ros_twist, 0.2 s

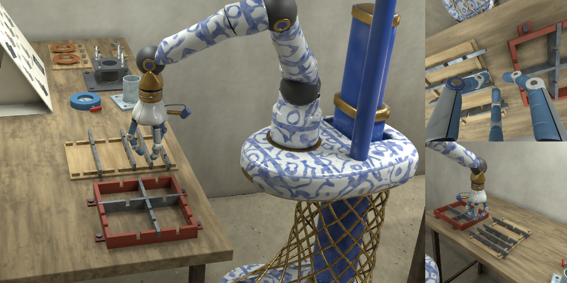R 505 3 934, 0 0 -100, 85 53 0, 29, tips 0 -22 146, 20 11 147, -19 11 147. Base. Camera 1055 1457 1780, -40 -79 -46, -90 42 5

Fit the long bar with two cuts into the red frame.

twist: {linear: {x: -0.124, y: -0.207, z: -0.023}, angular: {x: -0.01, y: -0.02, z: -1.26}}
gripper: {position: 0.029}
thumb: {thumb_x: 0.000, thumb_y: 0.000, thumb_z: 0.000}
index: {index_x: 0.000, index_y: 0.000, index_z: 0.000}
middle: {middle_x: 0.000, middle_y: 0.000, middle_z: 0.000}
cmd_vel: {linear: {x: 0.000, y: 0.000}, angular: {z: 0.00}}
